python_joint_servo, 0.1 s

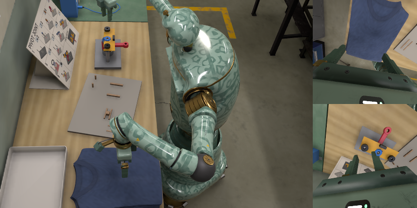R joints 109 79 -67 105 -149 156 108, 440 -447 1011, 0 0 -100, -54 84 0, 39. L joints 150 76 -112 108 159 -137 85, 438 415 1024, 0 0 -100, 0 -100 0, 110. Torso joints 196. Base. Camera 500 1082 2164, -15 -62 -77, -99 15 7
right.servo_j([1.901, 1.375, -1.166, 1.834, -2.602, 2.726, 1.890])
right.gripper.move(0.039)
left.servo_j([2.621, 1.327, -1.952, 1.885, 2.777, -2.399, 1.480])
left.gripper.move(0.110)
torso.move(0.196)
base.move(0.000, 0.000, 0.000)

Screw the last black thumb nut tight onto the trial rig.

finish()
